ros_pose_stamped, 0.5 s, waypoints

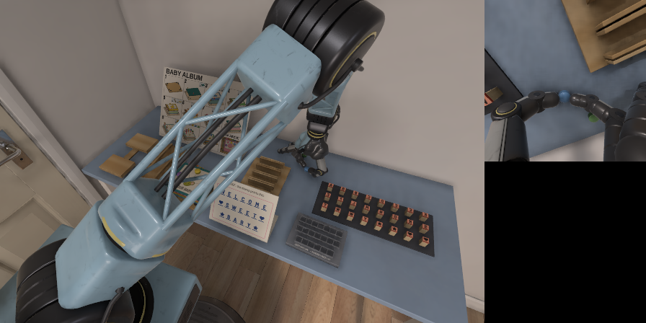R 730 -269 807, 1 3 -100, 58 82 3, 16, tips 0 -22 158, 30 125 157, 0 17 161, -30 125 157. Base. Camera 51 -281 1540, 63 26 -73, 34 -94 -4
pose: {position: {x: 0.7304, y: -0.2690, z: 0.8072}, orientation: {x: 0.303, y: 0.953, z: 0.014, w: 0.002}}
gripper: {position: 0.0158}
thumb: {thumb_x: 0.0000, thumb_y: -0.0216, thumb_z: 0.1582}
index: {index_x: 0.0303, index_y: 0.1252, index_z: 0.1566}
middle: {middle_x: 0.0000, middle_y: 0.0174, middle_z: 0.1608}
ring: {ring_x: -0.0303, ring_y: 0.1246, ring_z: 0.1569}
base: {forward: 0.0000, left: 0.0000, turn_left: 0.000}

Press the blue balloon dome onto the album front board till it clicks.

pose: {position: {x: 0.7305, y: -0.2689, z: 0.8070}, orientation: {x: 0.303, y: 0.953, z: 0.014, w: 0.002}}
gripper: {position: 0.0000}
thumb: {thumb_x: 0.0000, thumb_y: -0.0198, thumb_z: 0.1565}
index: {index_x: 0.0303, index_y: 0.1162, index_z: 0.1643}
middle: {middle_x: 0.0000, middle_y: 0.0112, middle_z: 0.1580}
ring: {ring_x: -0.0303, ring_y: 0.1136, ring_z: 0.1655}
base: {forward: -0.0002, left: 0.0001, turn_left: 0.000}
